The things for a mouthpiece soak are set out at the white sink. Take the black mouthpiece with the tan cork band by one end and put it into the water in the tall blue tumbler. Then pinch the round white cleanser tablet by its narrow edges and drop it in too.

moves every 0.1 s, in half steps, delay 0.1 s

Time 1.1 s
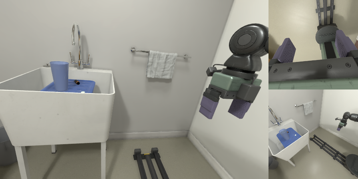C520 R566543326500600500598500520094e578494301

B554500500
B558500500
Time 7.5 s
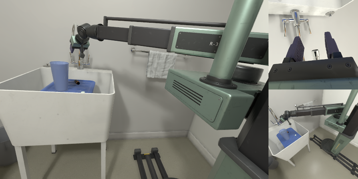C520 R405525459446563556428500431050e454495422

R500528500e500526500
R500538500e498536501
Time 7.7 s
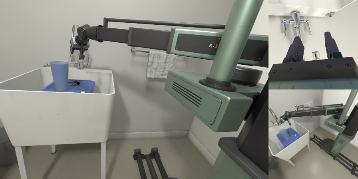C520 R405528459446563556428500431050e454496422

R500548500e498542501
R500556500e496544505
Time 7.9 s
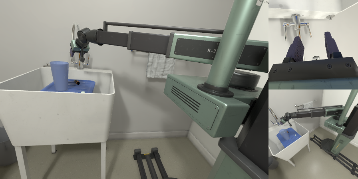C520 R405532459446563556428500431050e454500422

R500554500e496544502
R500552500e498542501
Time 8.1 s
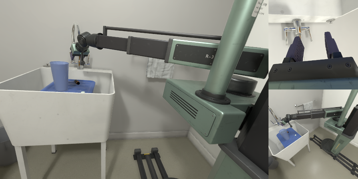C520 R405538459447564555428500431050e454505422

R500552500e498542501
R500552500e498542501
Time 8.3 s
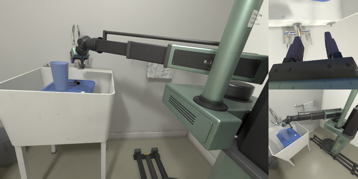C520 R405543459447564555428500431050e454510422

R500550500e498542501
R500552500504500503500e498542501
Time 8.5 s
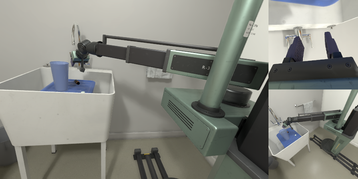C520 R405548459447565555428500431050e454515422

R500550500e498542501
R500550500e498542501
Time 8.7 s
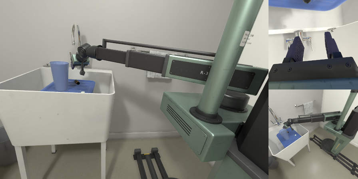C520 R405553459447565555428500431050e454520422

R500550500e498542501
R500550500e498542501
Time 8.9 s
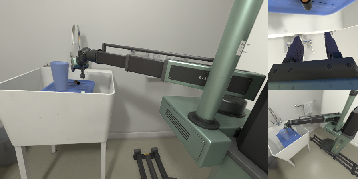C520 R405558459447565555428500431050e454525422

R500550500e498542501
R500550500e498542501
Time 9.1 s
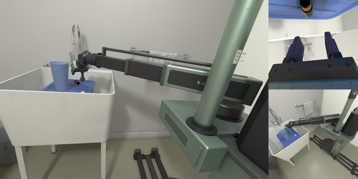C520 R405563459447565555428500431050e454530422

R500546500e500542500
R500538500e503542496
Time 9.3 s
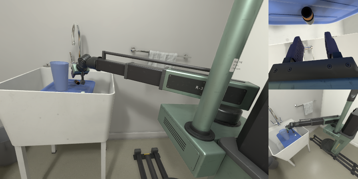C520 R405568459447564555428500431050e454535422

R500526500e501530497
R500512500e500512500
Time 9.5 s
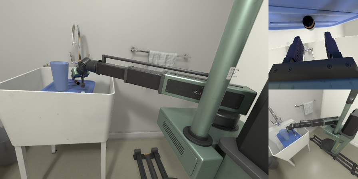C520 R405572459446563556428500431050e454540422

hold
hold
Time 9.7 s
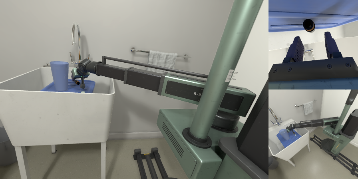C520 R405573459446563556428500431050e454542422

R499506503495500496500
R497514506492500493500
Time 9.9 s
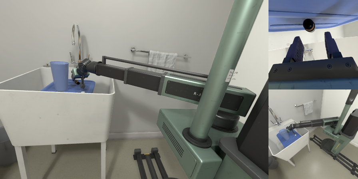C520 R405573459447564556428500431050e454542422

R494522510487502489500
R495526512485502483500
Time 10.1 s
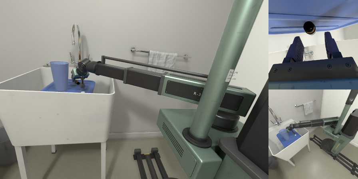C520 R405575460449567553428500431050e453542424

R495526512485500483500
R497522511486498487500
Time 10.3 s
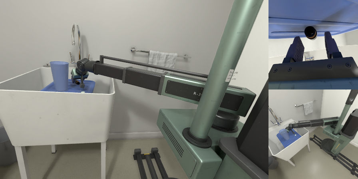C520 R404578461454574550427500431050e450542426

R497516508488498490500
R497512506492500493500
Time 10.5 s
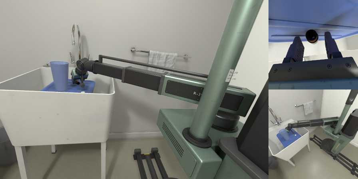C520 R404580462457578545428500431050e448542429

R498506501495500496500
R500502500
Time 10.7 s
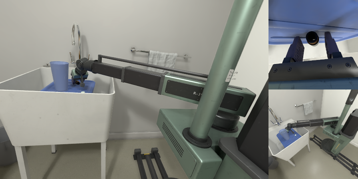C520 R403581463459580543428500431050e446542431

hold
R500500500500500500471
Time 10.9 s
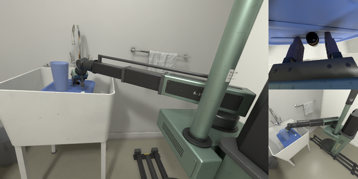C520 R403581463459580543428500431050e446542431

hold
hold
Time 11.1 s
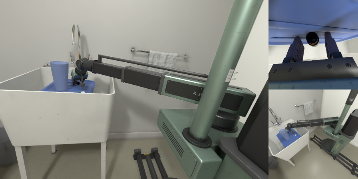C520 R403581463459580543428500431050e446542432

hold
hold
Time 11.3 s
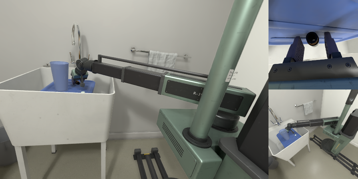C520 R403581463459580543428500431041e446542431

hold
hold
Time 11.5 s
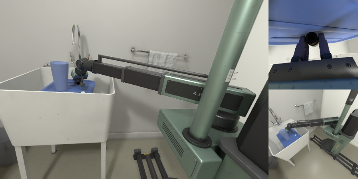C520 R403581463459580543428500431025e446542431

hold
R502500499
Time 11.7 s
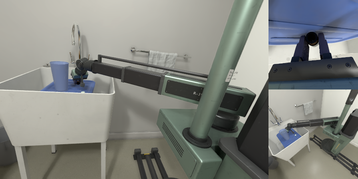C520 R403581463459580543428500431025e446542431

R513496486504500503500
R526492473505500506500
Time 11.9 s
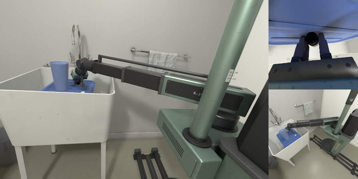C520 R404581463459580543428500431025e446542431

R540486459509500509500
R544484455509500509500
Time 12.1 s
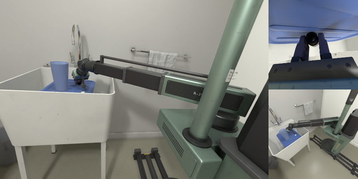C520 R407580459456578545428500431025e450542428

R538486460509500509500
R528490472505500506500
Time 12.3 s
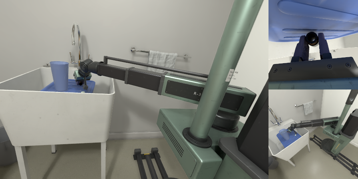C520 R412578454454574548428500431025e456542422

R514496484504500503500
hold
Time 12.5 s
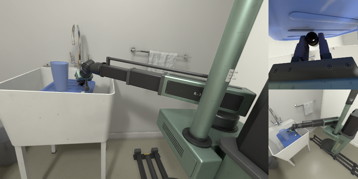C520 R415577451452573550428500431025e461542418

hold
hold
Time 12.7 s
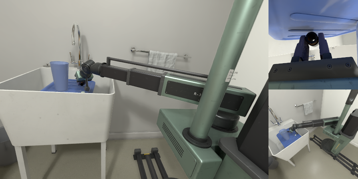C520 R415577451452572550428500431025e461542417

hold
hold
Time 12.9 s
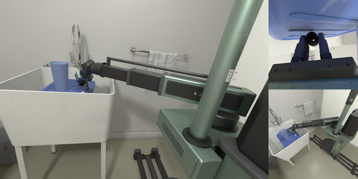C520 R415577451452572550428500431025e461542417

R500498500
R500492500e501492502
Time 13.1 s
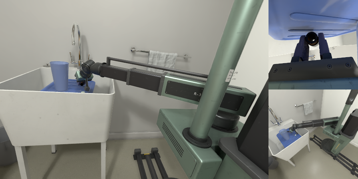C520 R415577451452572550428500431025e461542417

R500482500e501482502
R500472500e501472502
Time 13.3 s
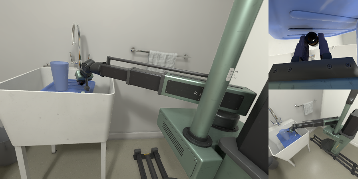C520 R415576451452572550428500431025e461541417

R500464500e501464502
R500456500e502460499
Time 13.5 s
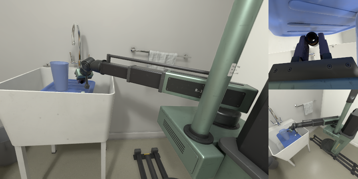C520 R415572451452572550428500431025e461538417

R500450500e504458498
R500446500e505456497
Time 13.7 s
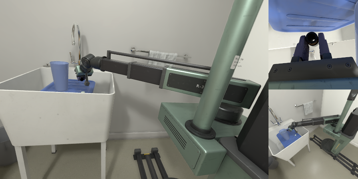C520 R415567451452572550428500431025e461533417

R500448500e504458498
R500448500e502458499
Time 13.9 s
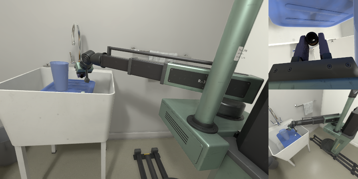C520 R415562451451571551428500431025e462528417

R500450500e502458499
R500448500e502458499
